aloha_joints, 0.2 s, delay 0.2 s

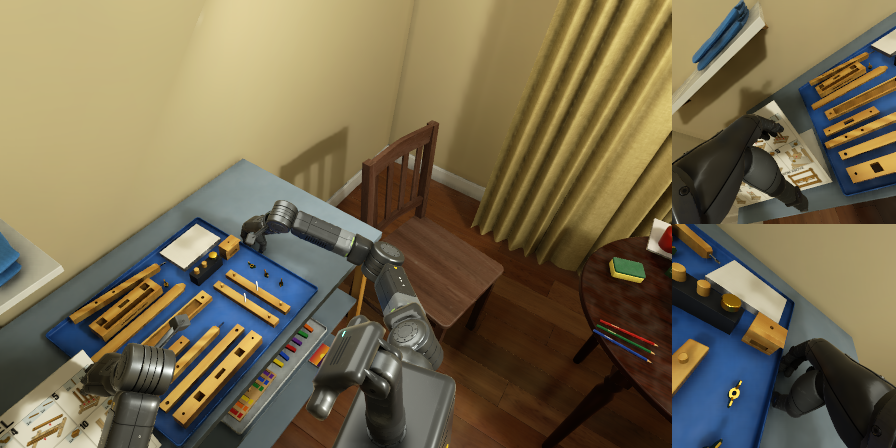R joints 66 57 -38 82 50 -74 28, 624 -464 17, 0 0 -100, 96 -28 0, 30, tips 15 24 125, 23 70 125, 7 69 125, -10 40 66, -21 39 59. L joints 117 34 -67 102 74 -103 62, 528 124 255, 0 0 -100, -100 0 0, 96, tips 15 12 123, 21 -106 124, 4 -106 125, -13 -107 122, -28 -104 102. Torso joints 159. Base. Camera 65 351 1137, 24 -65 -72, -91 -42 7
[2.036, 0.600, -1.174, 1.779, 1.295, -1.798, 1.086, 1.00, 0.015, 0.012, 0.123, 0.021, -0.106, 0.124, 0.004, -0.106, 0.125, -0.013, -0.107, 0.122, -0.028, -0.104, 0.102, 1.152, 0.999, -0.658, 1.423, 0.877, -1.296, 0.490, 0.32, 0.015, 0.024, 0.125, 0.023, 0.070, 0.125, 0.007, 0.069, 0.125, -0.010, 0.040, 0.066, -0.021, 0.039, 0.059, 0.159, 0.000, 0.000, 0.000]

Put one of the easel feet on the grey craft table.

[2.037, 0.600, -1.174, 1.779, 1.296, -1.799, 1.086, 1.00, 0.015, 0.012, 0.123, 0.021, -0.106, 0.124, 0.004, -0.106, 0.125, -0.013, -0.107, 0.122, -0.028, -0.104, 0.102, 1.157, 0.998, -0.656, 1.417, 0.886, -1.299, 0.477, 0.31, 0.015, 0.025, 0.125, 0.024, 0.070, 0.125, 0.007, 0.069, 0.125, -0.010, 0.040, 0.066, -0.021, 0.039, 0.059, 0.159, 0.000, 0.000, 0.000]
